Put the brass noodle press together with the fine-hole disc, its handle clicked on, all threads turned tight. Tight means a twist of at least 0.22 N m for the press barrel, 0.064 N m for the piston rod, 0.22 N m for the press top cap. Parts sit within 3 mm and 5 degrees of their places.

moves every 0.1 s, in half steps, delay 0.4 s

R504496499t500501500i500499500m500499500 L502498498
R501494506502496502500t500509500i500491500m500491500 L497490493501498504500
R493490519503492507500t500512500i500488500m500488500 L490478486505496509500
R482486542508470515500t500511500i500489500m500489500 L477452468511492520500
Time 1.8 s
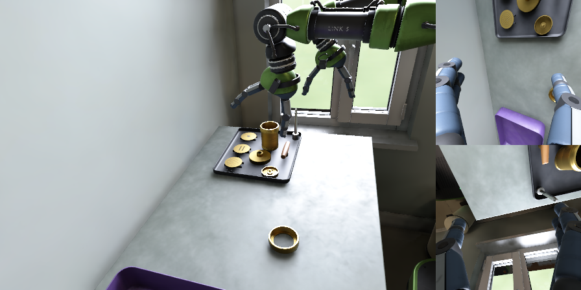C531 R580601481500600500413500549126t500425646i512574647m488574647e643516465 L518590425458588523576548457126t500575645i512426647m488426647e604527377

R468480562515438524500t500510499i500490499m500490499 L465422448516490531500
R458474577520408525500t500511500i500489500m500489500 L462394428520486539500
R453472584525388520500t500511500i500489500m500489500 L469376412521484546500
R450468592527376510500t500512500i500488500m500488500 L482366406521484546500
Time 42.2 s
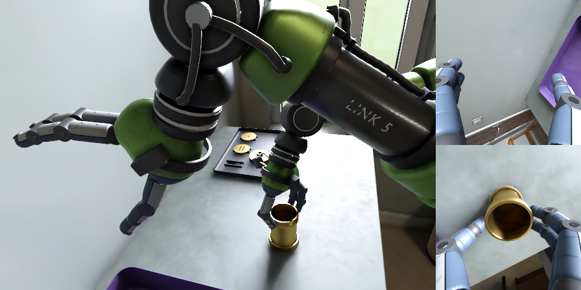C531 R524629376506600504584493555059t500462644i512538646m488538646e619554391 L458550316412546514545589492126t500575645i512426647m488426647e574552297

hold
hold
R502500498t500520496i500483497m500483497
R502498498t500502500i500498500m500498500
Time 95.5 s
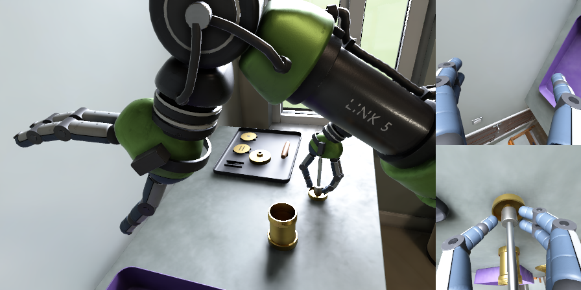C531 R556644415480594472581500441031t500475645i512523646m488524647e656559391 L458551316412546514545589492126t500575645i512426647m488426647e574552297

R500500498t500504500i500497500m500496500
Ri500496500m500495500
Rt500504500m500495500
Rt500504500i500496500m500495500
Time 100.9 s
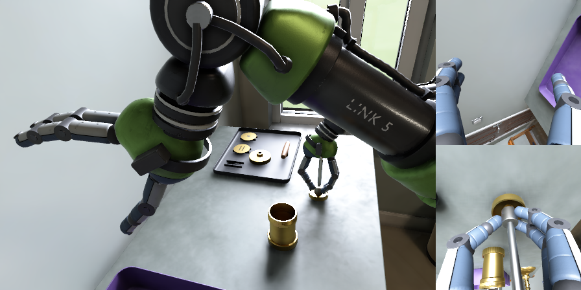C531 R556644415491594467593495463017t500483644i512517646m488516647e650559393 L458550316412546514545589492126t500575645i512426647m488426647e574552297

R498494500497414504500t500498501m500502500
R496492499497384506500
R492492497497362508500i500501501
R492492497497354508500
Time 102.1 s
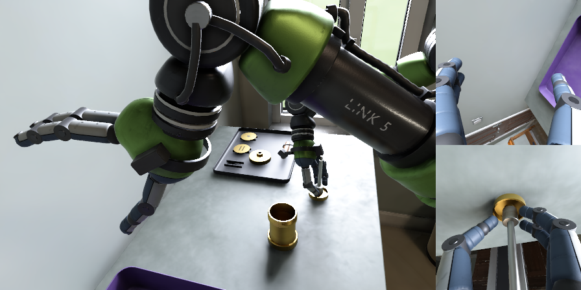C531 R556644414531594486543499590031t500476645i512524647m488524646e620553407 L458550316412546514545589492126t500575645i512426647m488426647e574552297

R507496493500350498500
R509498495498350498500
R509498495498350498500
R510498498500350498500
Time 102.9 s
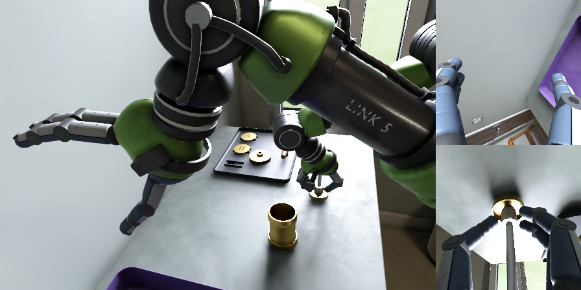C531 R556643413511594532406500534031t500476645i512524647m488524646e608550397 L458551316412546514545589492126t500575645i512426647m488426647e574552297

R509496507502350500500
R507496507502350500500
R505498509504350501500
R503498509504352503500
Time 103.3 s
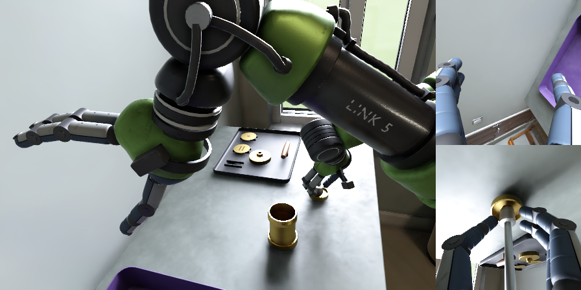C531 R557644414484594529411499454031t500476645i512524647m488524646e627556393 L458551316412546514545589492126t500575645i512426647m488426647e574552297

R503500507502362502500
R501500504502376502500
R499500504499388504500
R497500506501402504500
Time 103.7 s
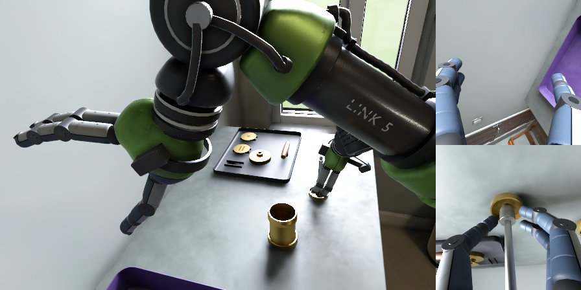C531 R557643414468594508474499404031t500476645i512524647m488524646e648559394 L458550316412546514545589492126t500575645i512426647m488426647e574552297

R497500508501414504500
R497500508503430505500
R499498508501452504500
R499498506
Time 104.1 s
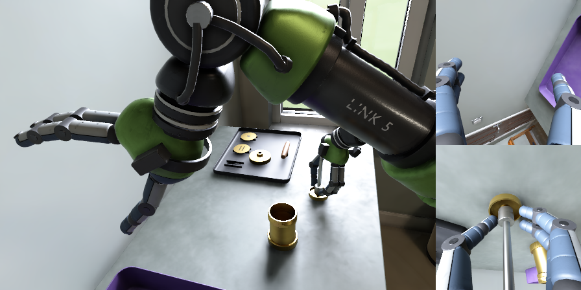C531 R557644414471594484542498409031t500476645i512524647m488524646e659558392 L458550316412546514545589492126t500575645i512426647m488426647e574552297

Ri500498499
hold
hold
hold
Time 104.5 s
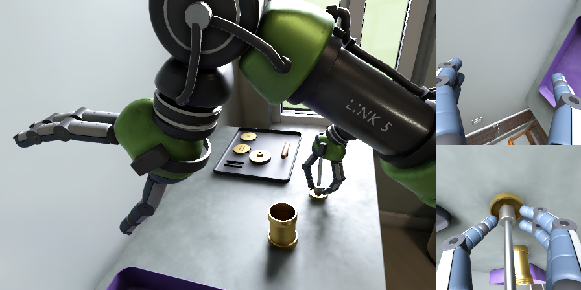C531 R556644415477594475571499430032t500476645i512525647m488524646e658558391 L458550316412546514545589492126t500575645i512426647m488426647e574552297

Rt500501500i500499500m500499500
R504498501502500500500t500504500i500496500m500496500
hold
Rt500504500i500496500m500496500
Rt500504500i500496500m500496500
R502500500500504500500t500504500i500496500m500496500
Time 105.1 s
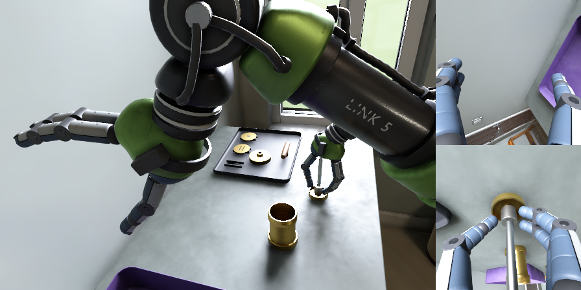C531 R556644415477594475573500432030t500476645i512523646m488524646e658559391 L458550316412546514545589492126t500575645i512426647m488426647e574552297

R502500498500524500500t500502500i500496500m500496500
R505500497498546500500t500499500i500496500m500496500
R507500497498568500500i500501500m500496500
R505498497498582500500m500496500
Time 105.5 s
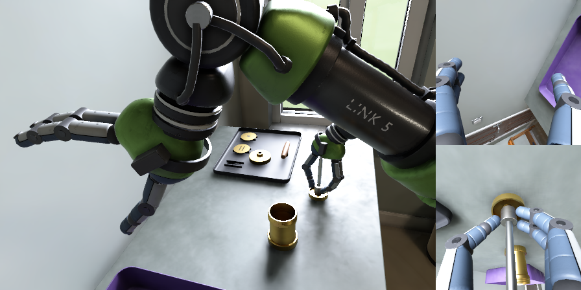C531 R557644415477594475573500432022t500480645i512519646m488519646e658558391 L458550316412546514545589492126t500575645i512426647m488426647e574552297

R502498498498590500500m500496500
R500498498498606500500i500501500m500501500
R500502498498624502500t500508497i500494498m500496498
R500502498498640502500t500516494i500488496m500490496
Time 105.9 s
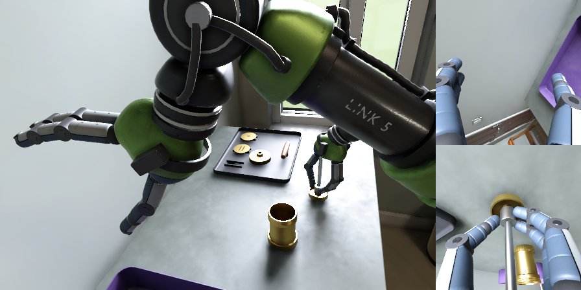C531 R557644415473594479559499419018t500480646i512515646m488515646e659558391 L458550316412546514545589492126t500575645i512426647m488426647e574552297

R501500496500648502500t500522490i500483494m500485493
R501498494500650500500t500519491m500487494
R499498492500650500500t500518492
R497498491500650498500i500483494m500488495
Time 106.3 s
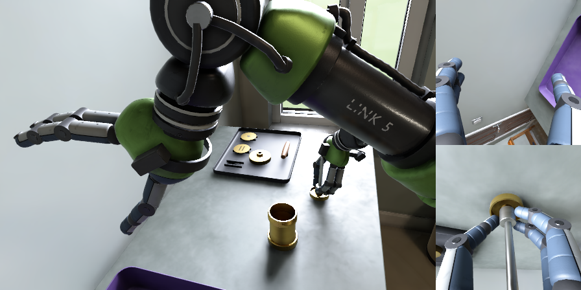C531 R557644414467594494508497400018t500480645i512517646m488513646e657559393 L458550316412546514545589492126t500575645i512426647m488426647e574552297

R497498493500652498500
R495496495498652498500
R495496495498652498500
R494496497498652500500
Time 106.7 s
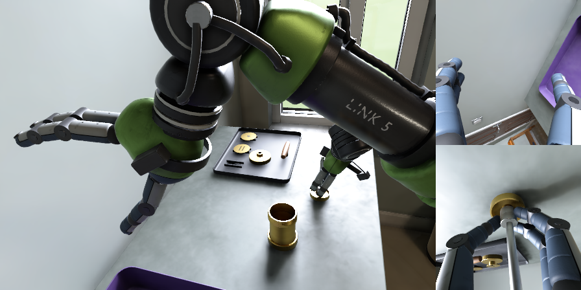C531 R557645414471594520433495426013t500483644i512516646m488510645e641559393 L458550316412546514545589492126t500575645i512426647m488426647e574552297

R494498499498652500500
R494498501498652500500
R493498503498652500500
R495496505498652502500
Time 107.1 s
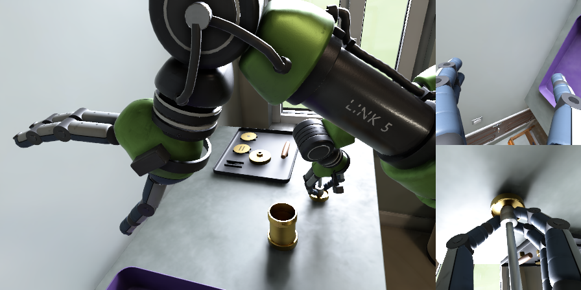C531 R557645414496594535400495500013t500483644i512516646m488510645e620554394 L458551316412546514545589492126t500575645i512426647m488426647e574552297

R495498507498652502500
R497498508498652502500
R499498508498652502500
R501498508498652502500
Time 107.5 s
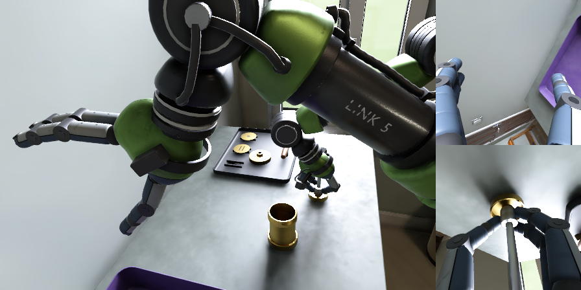C531 R556645414523593527432495573013t500483644i512516646m488510645e606548400 L458551316412546514545589492126t500575645i512426647m488426647e574552297

R503498509500652502500
R503498509500652502500
R505498507499652504500
R507498507499652504500
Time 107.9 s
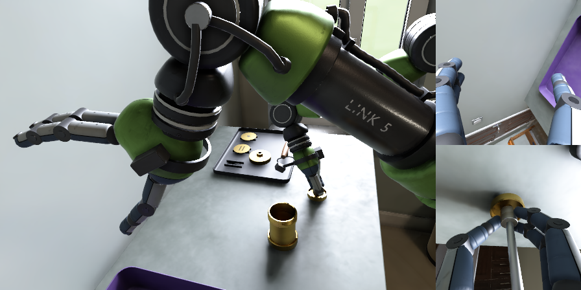C531 R556645414535594502509495599013t500483644i512516646m488511645e610549407 L458551316412546514545589492126t500575645i512426647m488426647e574552297

R509498505501652504500
R507498505502644502500t500517493i500482493
R508496503501630504500
R504496503501594504500
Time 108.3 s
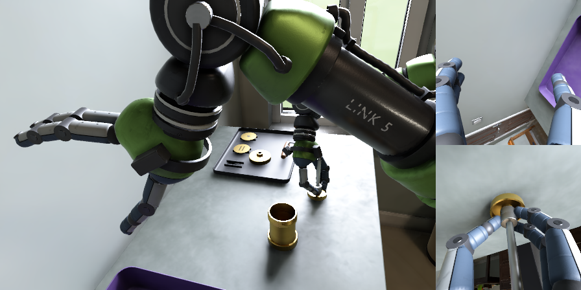C531 R556645415525594476579495560013t500483644i512516646m488511645e627556404 L458550316412546514545589492126t500575645i512426647m488426647e574552297

hold
R500496502501522504500
hold
hold
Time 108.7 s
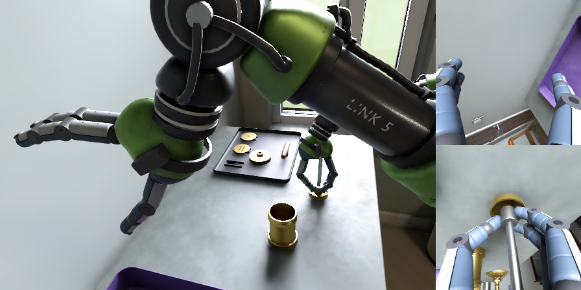C531 R556645415500594466599494485013t500483644i512516646m488510645e645559396 L458550316412546514545589492126t500575645i512426647m488426647e574552297

hold
Rt500510496i500489496m500493497
R502496500500500500500t500502500i500498500m500499500
Rt500499500i500501500m500501500
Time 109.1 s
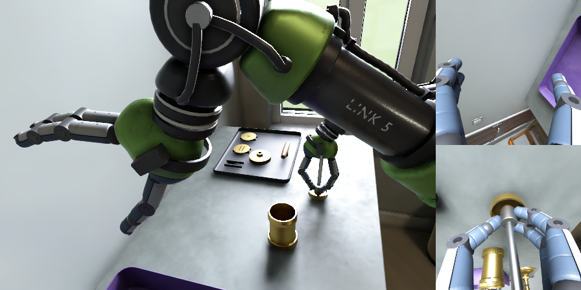C531 R556645415491594467593496463013t500483644i512516646m488510645e650559393 L458551316412546514545589492126t500575645i512426647m488426647e574552297

R502496500t500498500i500503500m500503500
Rt500497500i500504500m500503500
R502496500500496500500t500495500i500505500m500508500
R502494498500476502500t500494500m500510500
R500492498499450504500t500497501i500503500m500508501
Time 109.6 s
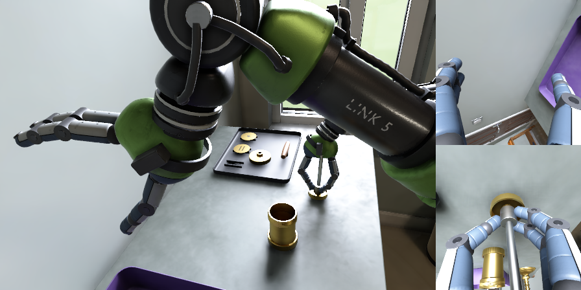C531 R556645415490594467593496463015t500482645i512517647m488512646e650559393 L458550316412546514545589492126t500575645i512426647m488426647e574552297

R498492498501412504500
R494494497501380506500
R492494497499358506500m500501500
R492494497497348504500
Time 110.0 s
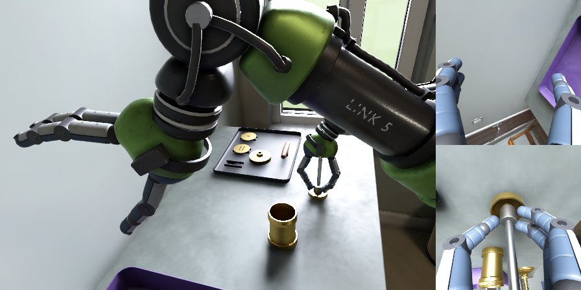C531 R556644415492594467594496466026t500477645i512522647m488518646e650559393 L458550316412546514545589492126t500575645i512426647m488426647e574552297

R495494495498344502500
R497496493498344502500
R499496492498344500500t500499500
R499496492498346500500
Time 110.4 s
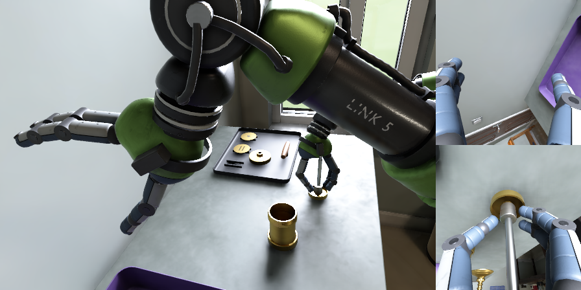C531 R556644415509594468598498521030t500476646i512523647m488523647e639558399 L458550316412546514545589492126t500575645i512426647m488426647e574552297

R501498490498356498500
R503500492498374498500
R503500494498414498500
R503500496498452498500
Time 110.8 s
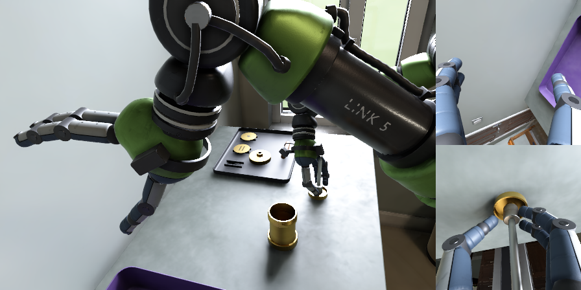C531 R556644414530594485548499588030t500476646i512523647m488523646e619553407 L458550316412546514545589492126t500575645i512426647m488426647e574552297

R502498498
hold
hold
hold
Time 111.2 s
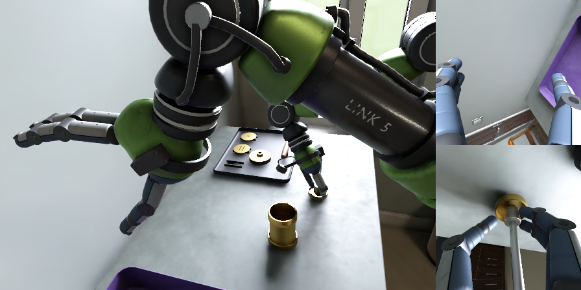C531 R556644414533594508478499598031t500475646i512523647m488523646e606548406 L458551316412546514545589492126t500575645i512426647m488426647e574552297

R503498505t500505500i500495500m500495500
R504498511
Rt500505500i500495500m500495500
Rt500505500i500495500m500495500
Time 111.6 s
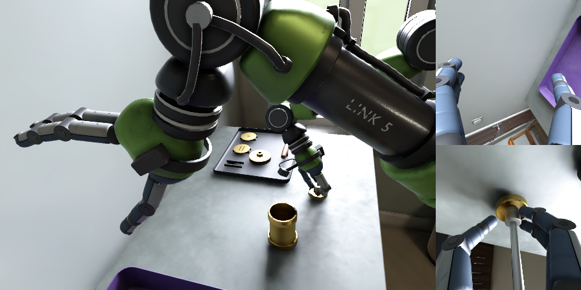C531 R556644414533594510470500595031t500475646i512523647m488523646e604547406 L458550316412546514545589492126t500575645i512426647m488426647e574552297

Rt500505500i500495500m500495500
Rt500505500i500495500m500495500
Rt500501500i500500499m500495500
Rt500505498i500496498m500497499
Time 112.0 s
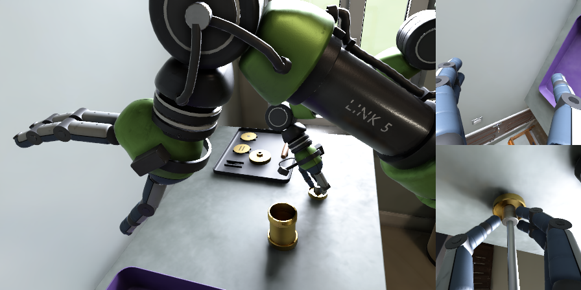C531 R556644415533594510470500595022t500480646i512519647m488519647e604547406 L458551316412546514545589492126t500575645i512426647m488426647e574552297

R504500501502500502500t500513494i500490496m500492496
R504500499504500503500t500520491i500484494m500486494
R502502498506504503500t500516494i500487496m500489496
R502506498506512501500t500514494m500489496
R502508500506530501500
R502510502502548500500t500516493i500486495m500487495
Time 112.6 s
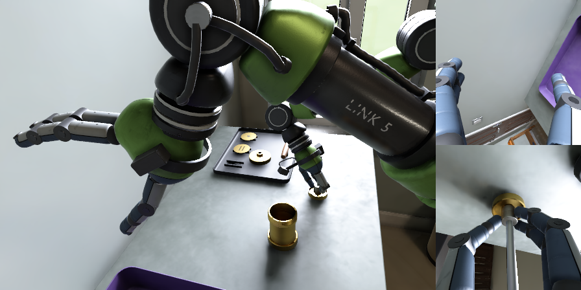C531 R556644415533594510470500595016t500483645i512517646m488515647e604547406 L458551316412546514545589492126t500575645i512426647m488426647e574552297

R501510504502570500500t500518492i500484494m500485494
R501510506500590502500t500519491i500482493m500484493
R503510509500612502500
R503510509500630502500
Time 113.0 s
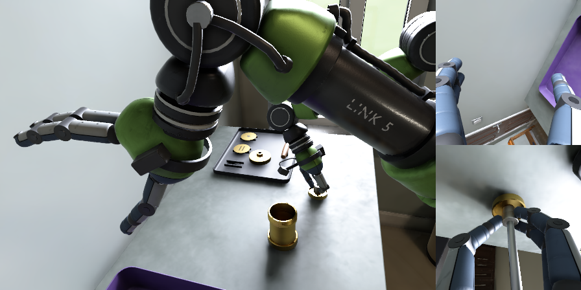C531 R556644415533594512476496597014t500485645i512516646m488515646e606548406 L458550316412546514545589492126t500575645i512426647m488426647e574552297

R505510509500642502500t500519492i500483494
R507510509500648502500
R509508509498650502500
R509510507498650502500
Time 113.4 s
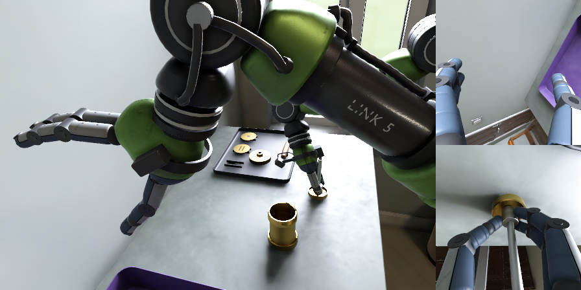C531 R556644415534594497520496598013t500485644i512516646m488515646e612550408 L458551316412546514545589492126t500575645i512426647m488426647e574552297

R511510506498648502500
R511508506500640502500
R512508504500614502500
R510508503500584502500
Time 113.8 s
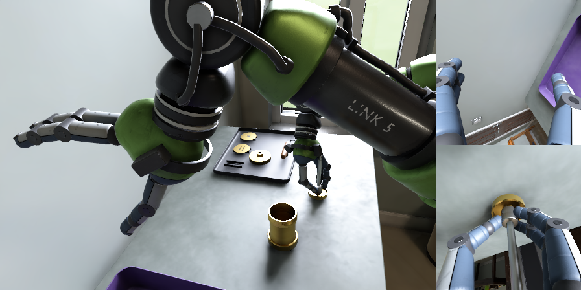C531 R556645416522594474583496555013t500484644i512515646m488514646e628556404 L458550315412546514545589492126t500575645i512426647m488426647e574552297

R508508501500550502500
hold
hold
hold
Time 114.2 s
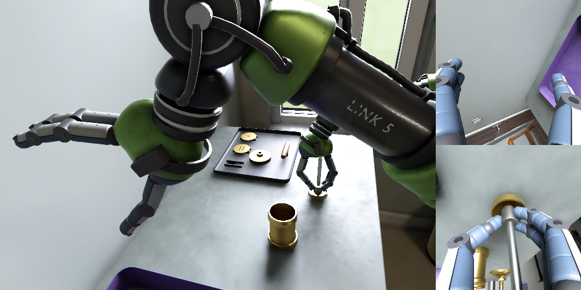C531 R556644416498594466598496482013t500484644i512515646m488514646e646559395 L458551315412546514545589492126t500575645i512426647m488426647e573552297

hold
hold
R506504501t500510496i500492497m500492497
R506500501t500501500i500499500m500499500
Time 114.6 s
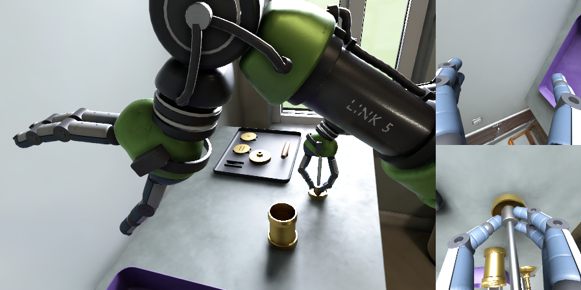C531 R556644416489594467592497462014t500484644i512515646m488514646e650559393 L458550316412546514545589492126t500575645i512426647m488426647e573551297

R506498501t500499500i500501500m500501500
Rt500498500i500503500m500503500
R504498501t500497500i500504500m500504500
R504498501500498500500t500495500i500506500m500506500
R500494500502480502500t500494500m500506500
R498492500501458504500t500496500
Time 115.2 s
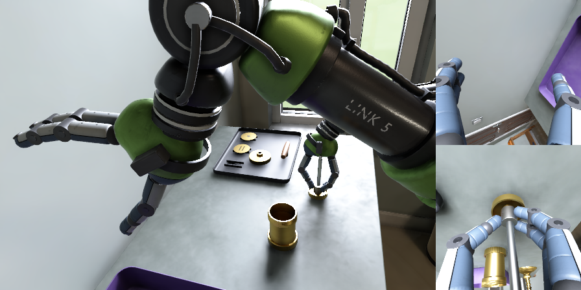C531 R556644416490594467592497461017t500482645i512517646m488516646e651559393 L458551316412546514545589492126t500575645i512426647m488426647e574552297

R496492499501424504500
R494494499501398506500
R492496497499378504500t500500501
R492496497499370504500
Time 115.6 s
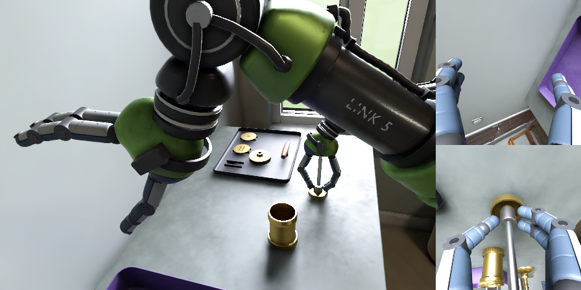C531 R557644416491594467594497466028t500477645i512522646m488522646e651559393 L458550316412546514545589492126t500575645i512426647m488426647e574552297

R492496497500368502500
R497496495498370502500
R497498495498378500500
R499500494498392500500
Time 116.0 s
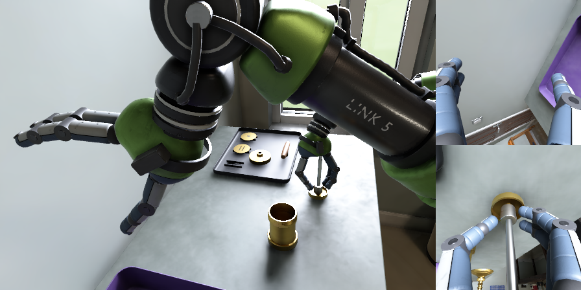C531 R556644416508594467598499520030t500476645i512523646m488523646e641559398 L458550316412546514545589492126t500575645i512426647m488426647e574552297

R501500496498426500500
R503500496498458500500
hold
hold
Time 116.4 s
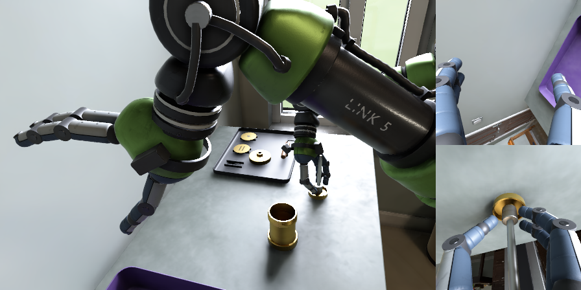C531 R556644416527594480562499579030t500476646i512523646m488523646e624555406 L458550316412546514545589492126t500575645i512426647m488426647e574552297

R502498500500500500500
hold
Rt500506500i500496501m500496501
R502500502
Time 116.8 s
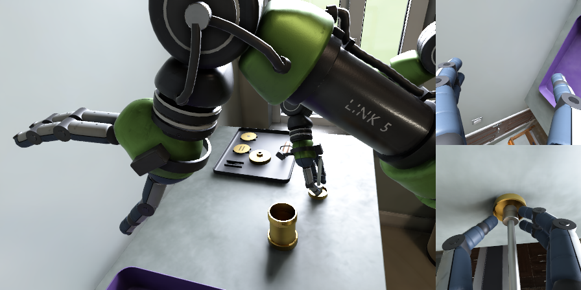C531 R556644415531594486540500592030t500476646i512523646m488523646e616552408 L458550316412546514545589492126t500575645i512426647m488426647e574552297

R504500503t500506499i500496500m500496500
Rt500506500i500494500m500494500
Rt500506500i500494500m500494500
Rt500499500
Rt500502499i500498499m500499499
